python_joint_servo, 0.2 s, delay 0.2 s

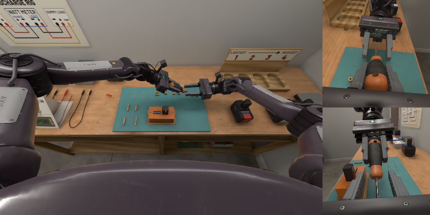R joints 56 49 -77 67 -37 66 -149, 548 -143 1028, 0 99 -11, 100 0 0, 46. L joints 89 27 -113 83 -13 28 -107, 548 -89 1047, 1 -85 -53, -100 -1 1, 33. Torso joints 833. Base. Head 0 58. Camera 126 -1 1529, 53 0 -85, 0 -100 0
right.servo_j([0.984, 0.852, -1.347, 1.164, -0.638, 1.152, -2.597])
right.gripper.move(0.046)
left.servo_j([1.545, 0.471, -1.969, 1.455, -0.218, 0.487, -1.873])
left.gripper.move(0.033)
torso.move(0.833)
base.move(0.000, 0.000, 0.000)
head.move(-0.003, 1.012)

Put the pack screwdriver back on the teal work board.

right.servo_j([0.972, 0.841, -1.333, 1.179, -0.629, 1.126, -2.586])
left.servo_j([1.545, 0.471, -1.969, 1.455, -0.217, 0.487, -1.873])
left.gripper.move(0.024)
head.move(-0.006, 1.011)
